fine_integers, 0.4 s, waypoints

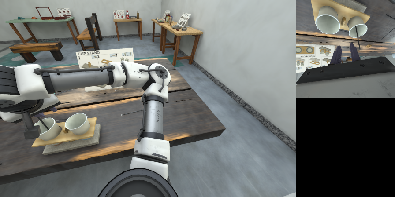R 573 286 257, 49 30 -82, -52 86 0, 27. Base. Camera 251 -17 557, 71 -15 -68, -21 -98 0
57292,28613,25691,-6809,24464,2165,2676,0,0,0

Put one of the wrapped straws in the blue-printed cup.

57283,28579,25710,-6808,24461,2173,2676,761,-6373,1
